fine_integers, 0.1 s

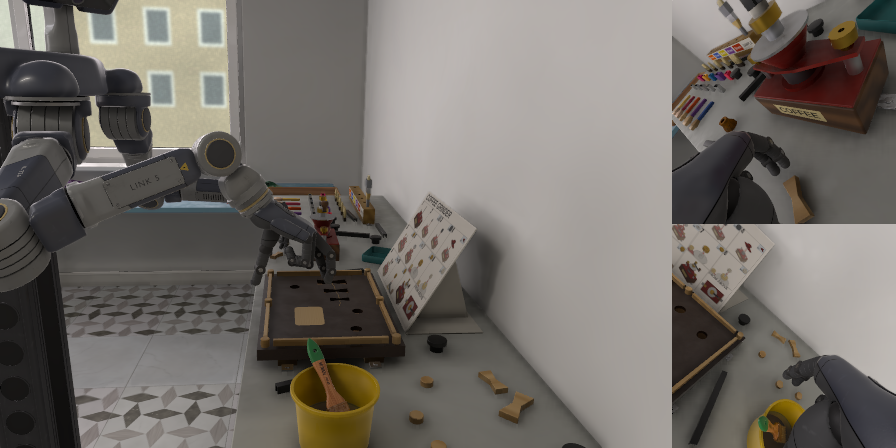R 490 -338 247, 1 0 -100, 99 11 1, 96, tips 15 -12 123, 24 105 124, 6 106 125, -10 40 66, -22 39 60. L 453 481 29, 0 0 -100, -56 -83 0, 60, tips 15 -9 124, 23 -85 125, 6 -84 125, -10 -40 66, -21 -39 59. Base. Camera 477 -1135 555, 10 96 -26, 99 -10 2
48971,-33826,24703,20977,23333,118,9600,1505,-1227,12299,2376,10541,12433,616,10630,12534,-971,3986,6610,-2165,3933,5995,45292,48084,2922,30022,-9216,-43,6006,1478,-930,12425,2338,-8460,12504,589,-8412,12484,-965,-3989,6622,-2121,-3936,5938,0,0,0

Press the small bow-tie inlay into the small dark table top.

48968,-33829,24706,20979,23335,111,9600,1492,-1200,12307,2312,10562,12425,593,10631,12533,-975,3989,6657,-2149,3935,5990,45247,48058,1468,30023,-9210,-25,6044,1468,-934,12427,2335,-8480,12504,585,-8432,12487,-971,-3989,6633,-2101,-3938,5945,-5,13,-2
